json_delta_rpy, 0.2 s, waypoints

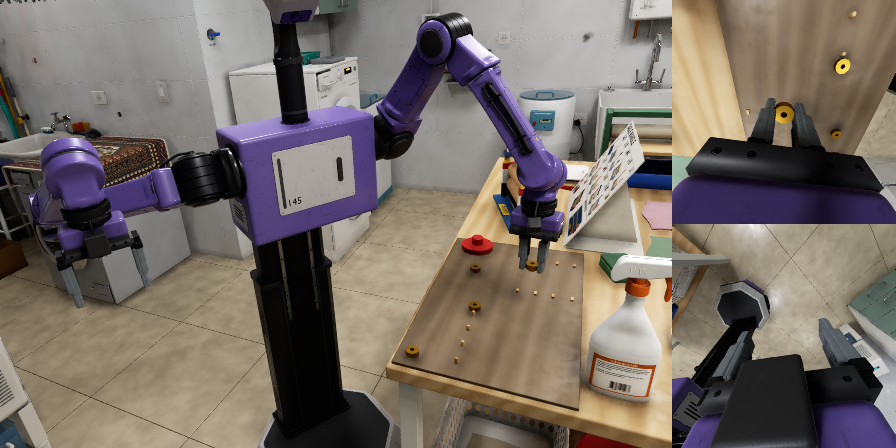R 259 -460 270, 0 0 -100, 0 -100 0, 94. L 463 333 126, 1 -1 -100, -91 -41 0, 26. Base. Camera 1044 -433 661, -81 42 -42, 49 87 -9

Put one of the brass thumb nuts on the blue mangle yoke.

{"right": {"position": {"x": -0.9, "y": -1.0, "z": 0.5}, "rotation": {"roll": -0.1, "pitch": 0.0, "yaw": 0.0}}, "left": {"position": {"x": -59.7, "y": 98.4, "z": 38.2}, "rotation": {"roll": 0.2, "pitch": 0.4, "yaw": 11.0}, "grip": 0.17}, "base": {"forward": 0.0, "left": 0.0, "turn_left": -0.1}}
